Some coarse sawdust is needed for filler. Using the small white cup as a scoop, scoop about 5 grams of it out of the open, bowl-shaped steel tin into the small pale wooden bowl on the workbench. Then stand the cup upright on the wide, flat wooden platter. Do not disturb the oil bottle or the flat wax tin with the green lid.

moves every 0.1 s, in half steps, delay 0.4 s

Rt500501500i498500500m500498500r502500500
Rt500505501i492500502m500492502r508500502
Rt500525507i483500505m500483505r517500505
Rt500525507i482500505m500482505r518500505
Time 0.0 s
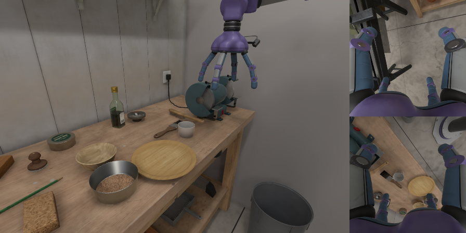C522 R550534428500600500445500417195t500390679i609500679m500609679r391500679 L516518188457590492501510600195t500610679i610500679m500390679r390500679

Rt500520505i482500504m500482504r518500504
Rt500510501i482500503m500482503r518500503
Rt500506500i482500502m500485502r518500502
Rt500505499i482500501m500488500r518500501
Rt500506499i482500500m500492499r518500500
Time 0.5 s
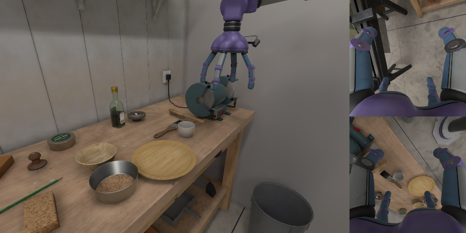C522 R550534428500600500445500417158t500414686i592500684m500592684r408500684 L516518188457590492501510600195t500610679i610500679m500390679r390500679

Rt500508498i483500500m500494499r518500499
Rt500510498i485500500m500494499r518500499
Rt500511497i486500499m500494498r517500497
Rt500511496i486500499m500495498r513500497
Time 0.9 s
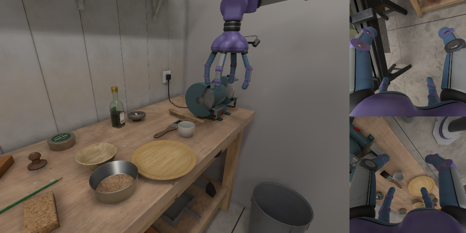C522 R550534428500600500445500417131t500424686i570500686m500574686r430500686 L516518188457590492501510600195t500610679i610500679m500390679r390500679

Rt500510496i487500499m500495498r509500497
R480504492490510507500i488500499m500494498r507500497
R452512478475526517500i487500498m500494498r506500497
R433518470464538522500t500501499i487500497m500494498r505500497
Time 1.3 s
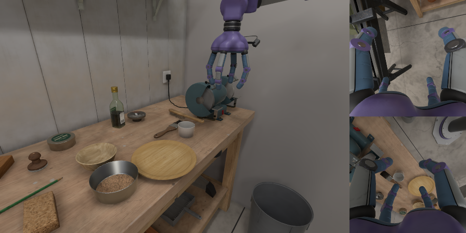C522 R550534428500600500445500417110t500437683i551500686m500566684r452500684 L516518188457590492501510600195t500610679i610500679m500390679r390500679

R426518466458540524500i487500497m500495498
R425518467458540524500i488500497
R425518467459542526500i488500497m500498499
R425518467459542526500i491500497
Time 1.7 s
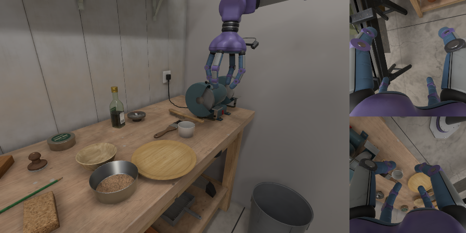C522 R543535424492599489435486425095t500445679i536500684m500559681r461500680 L516518188457590492501510600195t500610679i610500679m500390679r390500679

R425518467458542524500
R426518466458542524500
R430516465459544526500
R440514467459544526500
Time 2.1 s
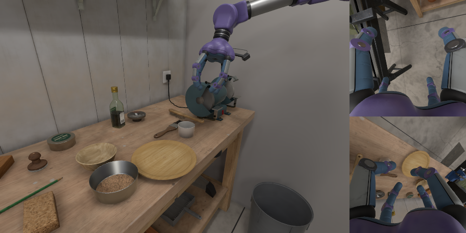C522 R528538417472591469423459451091t500445679i522500681m500555679r463500679 L516518188457590492501510600195t500610679i610500679m500390679r390500679

R444512467461546525500
R454512469464546522500
R467508473469544519500
R479508479474542519500
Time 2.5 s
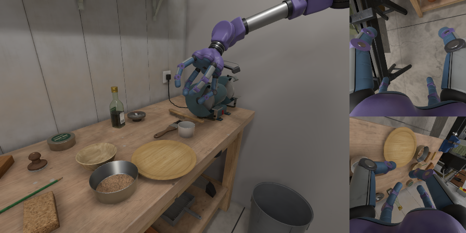C522 R510542408443570456424435496090t500445679i517500679m500555679r463500679 L516518188457590492501510600195t500610679i610500679m500390679r390500679

R485508483474544519500
R490504485475542518500
R496500491483532515500
R501500497490520507500
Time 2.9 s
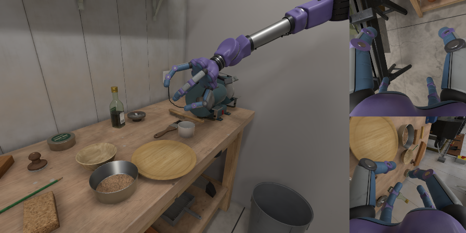C522 R501543403421550464439429535090t500445679i517500679m500555679r463500679 L516518188457590492501510600195t500610679i610500679m500390679r390500679

R503504501493512503500
R503504501495510503500
R504504500495510503500
R504504500495510503500
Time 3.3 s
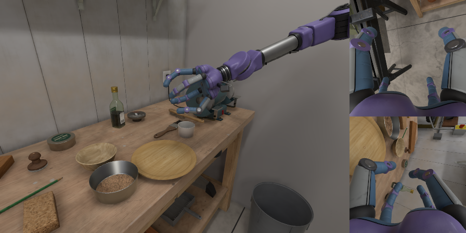C522 R499543401409536480460430559090t500445679i517500679m500555679r463500679 L516518188457590492501510600195t500610679i610500679m500390679r390500679

R503504501495510503500
R504504503495510503500
R503504501495510503500
R504504503495512503500
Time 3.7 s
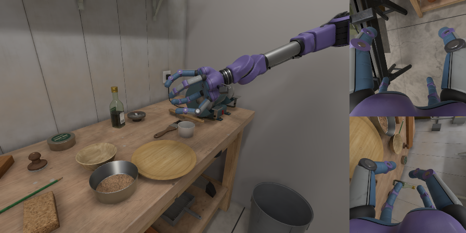C522 R499544401407534486466433565090t500445679i517500679m500555679r463500679 L516518188457590492501510600195t500610679i610500679m500390679r390500679

R506508508492518502500
R510510511489520501500
R511512510489522501500
R513512514489522501500
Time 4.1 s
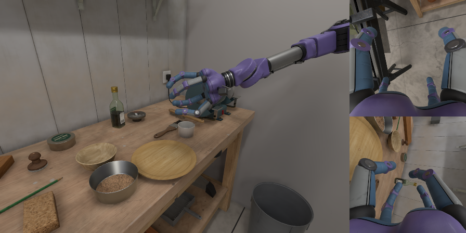C522 R500545402406532492472435570090t500445679i517500679m500555679r463500679 L516518188457590492501510600195t500610679i610500679m500390679r390500679

R517514516486526498500
R525524528477536493500
R531534538470544488500
R535538545465546483500
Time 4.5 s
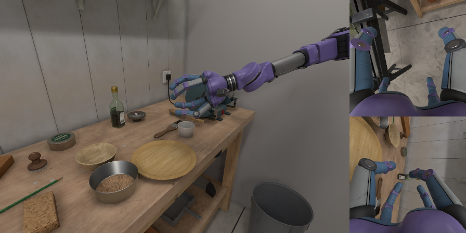C522 R501547404405531502482439578090t500445679i517500679m500555679r463500679 L516518188457590492501510600195t500610679i610500679m500390679r390500679

R535538545463546478500
R533538546461544474500
R533538546460540472500
R534538548460540472500
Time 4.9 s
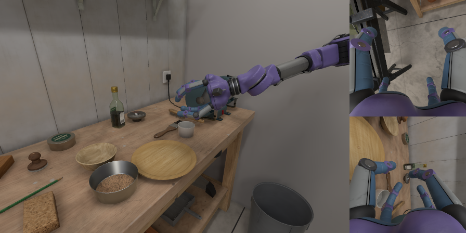C522 R507553412411539523504456590090t500445679i517500679m500555679r463500679 L516518188457590492501510600195t500610679i610500679m500390679r390500679

R534538548460538472500
R532538549458536471500
R528532544461532474500
R516518524478518486500
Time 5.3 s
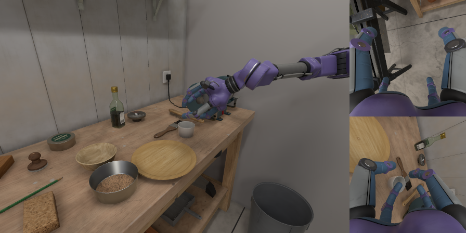C522 R514561421427559533525478594090t500445679i517500679m500555679r463500679 L516518188457590492501510600195t500610679i610500679m500390679r390500679

R506506508
hold
hold
R501514497502500504500
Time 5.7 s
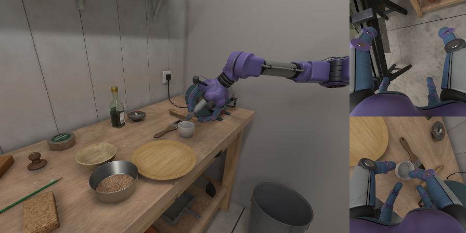C522 R522570431450582527548500588090t500445679i517500679m500555679r463500679 L516518188457590492501510600195t500610679i610500679m500390679r390500679

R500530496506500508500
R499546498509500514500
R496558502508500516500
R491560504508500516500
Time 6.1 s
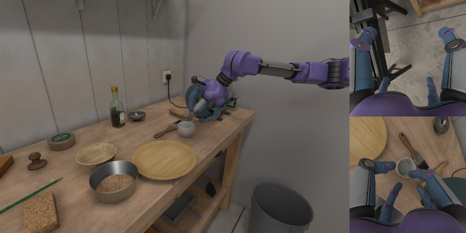C522 R522571432451582527549500587090t500445679i517500679m500555679r463500679 L516518188457590492501510600195t500610679i610500679m500390679r390500679

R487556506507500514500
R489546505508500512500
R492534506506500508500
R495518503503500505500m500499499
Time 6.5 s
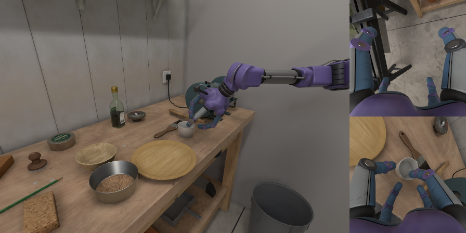C522 R522581432443576532549500587090t500445679i517500679m500555679r463500679 L516518188457590492501510600195t500610679i610500679m500390679r390500679

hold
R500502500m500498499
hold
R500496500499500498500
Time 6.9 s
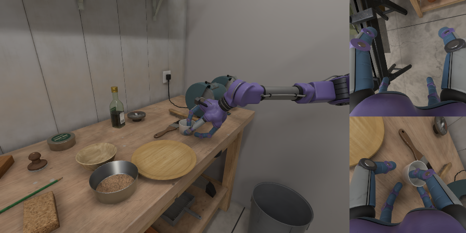C522 R519590433438570535549500587091t500445679i517500679m500555679r463500679 L516518188457590492501510600195t500610679i610500679m500390679r390500679

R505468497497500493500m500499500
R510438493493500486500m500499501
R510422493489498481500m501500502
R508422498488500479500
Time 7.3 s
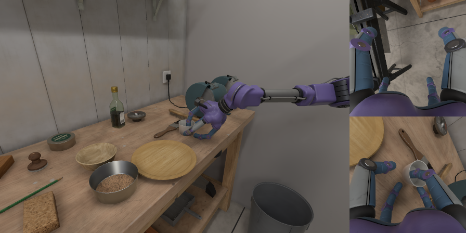C522 R519590433438570535549500587090t500445679i517500679m500554678r463500679 L516518188457590492501510600195t500610679i610500679m500390679r390500679

R508446512490510485500
R509472523494518492500m500500499
R505492520
hold
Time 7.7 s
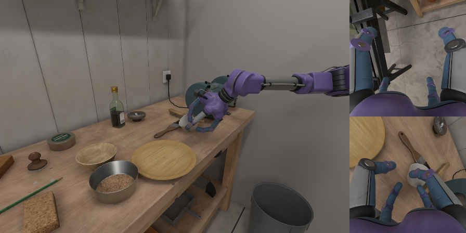C522 R521578432445577531549500587090t500445679i517500679m500555680r463500679 L516518188457590492501510600195t500610679i610500679m500390679r390500679

R501500502502502499500
hold
R500500500500500500500
hold
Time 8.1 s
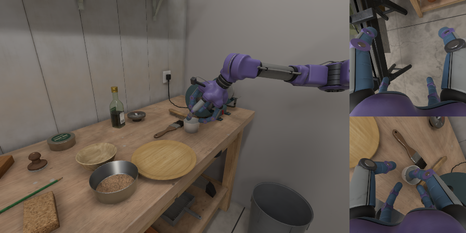C522 R523572435452582532556501583090t500445679i517500679m501554679r463500679 L516518188457590492501510600195t500610679i610500679m500390679r390500679

hold
R508502507
R514504515501500502500
R519504522
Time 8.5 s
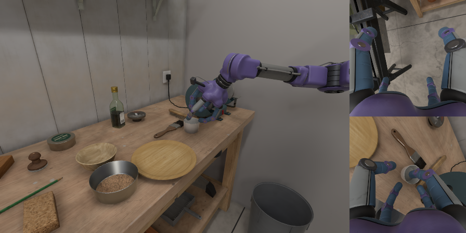C522 R523572436452581533556500583090t500445679i517500679m501555679r463500679 L516518188457590492501510600195t500610679i610500679m500390679r390500679

R516504519501500502500
R510502511
R504502505
hold
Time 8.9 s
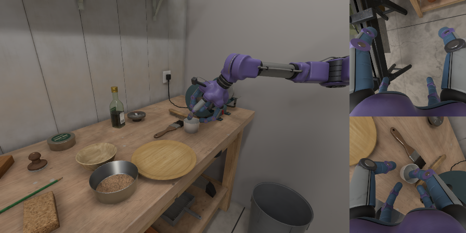C522 R525573438451581533557500582090t500445679i517500679m501555679r463500679 L516518188457590492501510600195t500610679i610500679m500390679r390500679

hold
hold
Rm499495500
hold
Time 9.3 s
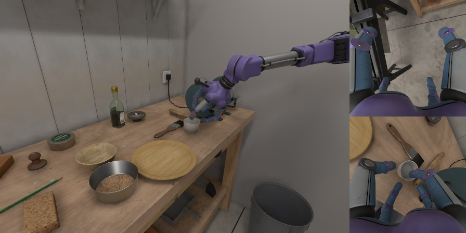C522 R527573440451580534557500582090t500445679i517500679m501555679r463500679 L516518188457590492501510600195t500610679i610500679m500390679r390500679

hold
hold
hold
hold
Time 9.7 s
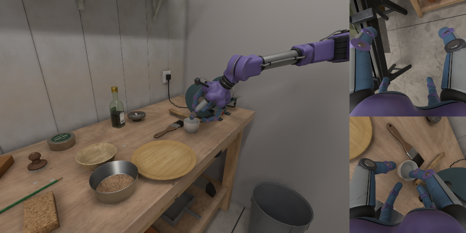C522 R527573440451581533556500583087t500445679i517500679m500551679r463500679 L516518188457590492501510600195t500610679i610500679m500390679r390500679

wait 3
R505506506504504498500
R508514507505508496500
R504526503505508497500
R496536500508508498500
R491544500510508502500
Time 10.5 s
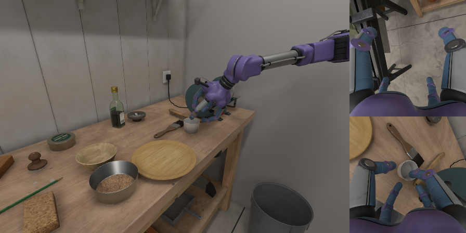C522 R527574441452581535557499582085t500445679i517500679m500550679r463500679 L516518188457590492501510600195t500610679i610500679m500390679r390500679

R489548501510508506500
R489548505510508511500
R490544507510510515500
R494534505508508516500
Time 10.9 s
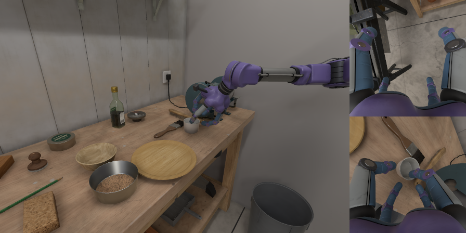C522 R527581441455579541562495578085t500445679i517500679m500550679r463500679 L516518188457590492501510600195t500610679i610500679m500390679r390500679

R496518502505504511500
hold
R500500500
hold
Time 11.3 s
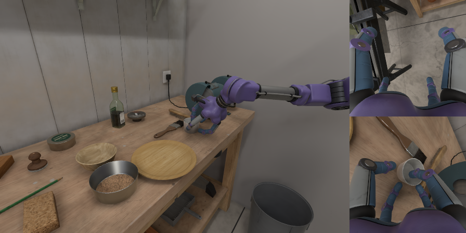C522 R525590443451572548567496574085t500445679i517500679m500550679r463500679 L516518188457590492501510600195t500610679i610500679m500390679r390500679

Rt500515500i488500494m500491500
Ri485500492
Ri486500492m500491500
Ri488500493m500494500
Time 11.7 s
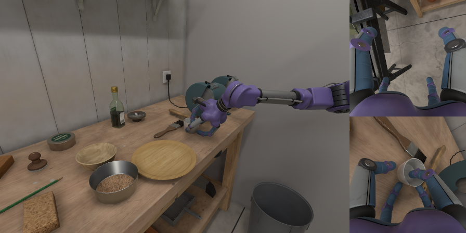C522 R525590443450571549568497574085t500445679i517500679m500550679r463500679 L516518188457590492501510600195t500610679i610500679m500390679r390500679

Ri491500495
Rt500501500i489500492m501494499
Rt500502500i488500491m502491498
Rt500504500i487500489m503489497
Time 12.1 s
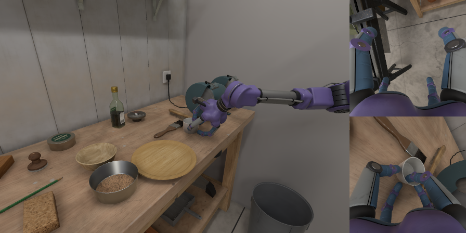C522 R525590443450571549567497574061t500459679i502500671m499540679r463500679 L516518188457590492501510600195t500610679i610500679m500390679r390500679

Rt500505500i487501489m504488497
Rt500507499
Rt500508498i487503489m505488496
hold
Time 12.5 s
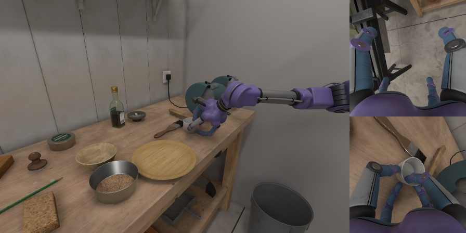C522 R525590443450571549567497574060t500459679i500499670m499538679r463500679 L516518188457590492501510600195t500610679i610500679m500390679r390500679

hold
R499490498500498500500
R497476495500496500500
R493460486500492500500
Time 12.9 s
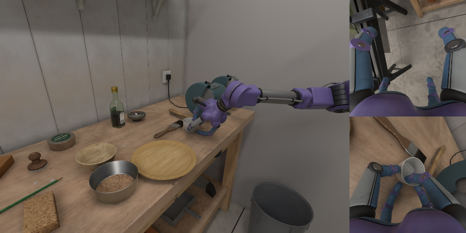C522 R525590443450571549567497574059t500460680i500500670m500538680r463500679 L516518188457590492501510600195t500610679i610500679m500390679r390500679

R489448477501486497500
R480444472510478484500
R471446472518472469500
R466446470522470458500
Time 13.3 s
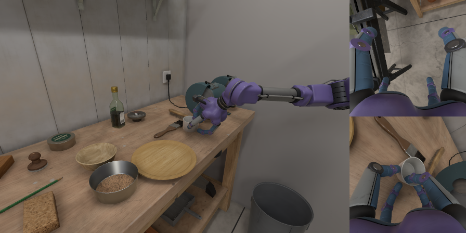C522 R524586441448571548565497576059t500460680i500500670m500539680r463500679 L516518188457590492501510600195t500610679i610500679m500390679r390500679

R465446468523468456500
R463446464522466454500
R460450463522464452500
R456460454520466453500
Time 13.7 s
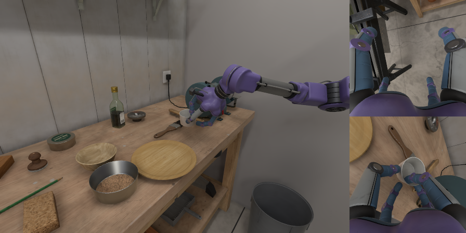C522 R519574435454576546547477585059t500460680i500500670m500539680r463500679 L516518188457590491501510600195t500610679i610500679m500390679r390500679

R455472448515468453500
R454482440514468451500
R450488433514466449500
R450492424512466446500
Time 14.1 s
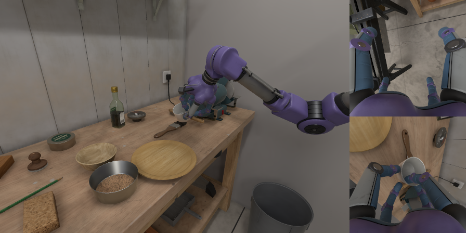C522 R511564428468582547512454588059t500460680i500500670m500539680r463500679 L516518188457590491501510599195t500610679i610500679m500390679r390500679

R451494421512468446500
R452502419509468445500
R457512419506466444500
R461528419506466444500
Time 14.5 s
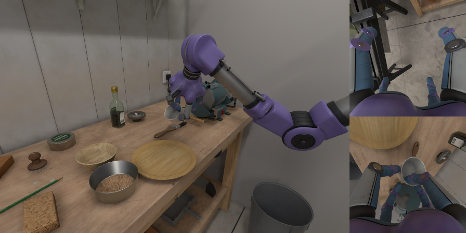C522 R502561414488586549471450581059t500460680i500500670m501539680r463500679 L516518188457590491501510599195t500610679i610500679m500390679r390500679

R468544422506466442500
R475554428504468443500
R480558434502470448500
R485556441502472453500
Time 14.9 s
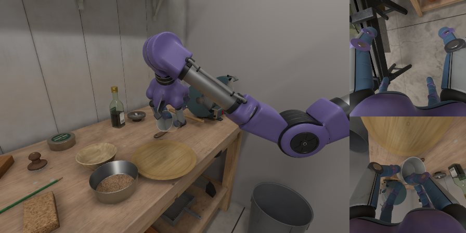C522 R493564398511584553434466567059t500460680i500500670m501539680r463500679 L516518188457590491501510599195t500610679i610500679m500390679r390500679

R493536461501480471500
hold
hold
hold
